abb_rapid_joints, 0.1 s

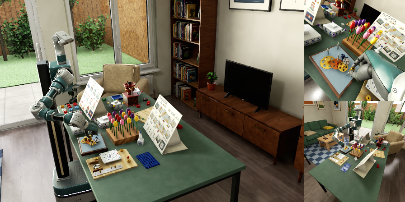R joints 123 135 -113 90 108 -88 -63, 166 -539 885, -10 25 -96, 90 44 2, 2, tips 15 35 125, 16 60 126, 7 44 67, -10 41 59, -22 40 54. Torso joints 702. Base. Camera 114 -2205 1787, 27 89 -38, 95 -30 -4
MoveAbsJ [122.7,135.5,-113.2,89.7,107.7,-88.4,-62.6], vmax, fine, tool0;
g_MoveTo 1.9;
Set_thumb [15.1,35.4,124.6];
Set_index [15.7,60.5,125.6];
Set_middle [6.8,44.1,66.9];
Set_ring [-10.4,41.1,59.3];
Set_little [-21.8,40.5,54.0];
Set_torso [702.4];
Set_base [0.0,0.0,0.0];

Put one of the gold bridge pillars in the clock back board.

MoveAbsJ [122.9,135.6,-113.9,89.6,107.4,-87.6,-63.1], vmax, fine, tool0;
g_MoveTo 0.0;
Set_thumb [15.3,41.2,123.0];
Set_index [16.6,54.8,124.2];
Set_middle [6.8,44.0,66.7];
Set_ring [-10.1,40.8,59.7];
Set_little [-21.3,40.1,54.3];
Set_base [0.1,0.0,0.0];
